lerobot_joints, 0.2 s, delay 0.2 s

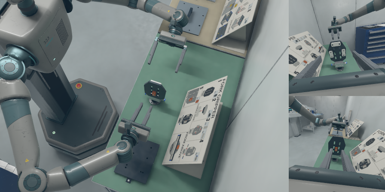R joints 70 55 -82 103 -37 43 -77, 583 -103 197, 1 94 -35, 100 -1 0, 34. L joints 34 41 -27 98 -63 71 -63, 583 137 187, 0 -96 -26, -100 0 0, 128. Torso joints 760. Base. Camera 770 -591 1415, -16 40 -90, 94 35 -1
{"right_j1.pos": 69.7, "right_j2.pos": 54.7, "right_j3.pos": -82.3, "right_j4.pos": 102.5, "right_j5.pos": -36.9, "right_j6.pos": 42.8, "right_j7.pos": -76.9, "right_grip.pos": 26, "left_j1.pos": 33.6, "left_j2.pos": 41.1, "left_j3.pos": -26.6, "left_j4.pos": 98.1, "left_j5.pos": -63.3, "left_j6.pos": 70.9, "left_j7.pos": -62.8, "left_grip.pos": 100, "t1.pos": 759.8, "forward.pos": 0.0, "left.pos": 0.0, "turn_left.pos": 0.0}

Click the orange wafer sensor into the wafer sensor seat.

{"done": true}
